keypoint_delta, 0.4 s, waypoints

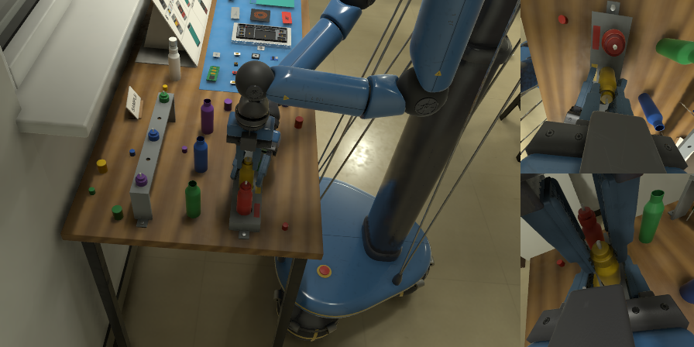R 35 828 735, -25 50 -83, -96 0 29, 50. L 35 776 737, 0 100 0, -99 0 10, 24. Base. Camera 891, 6 74 67, 100 -8 0

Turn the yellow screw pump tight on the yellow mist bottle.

R500500500459501513543501487 L500503500531501511469501488 B501499500
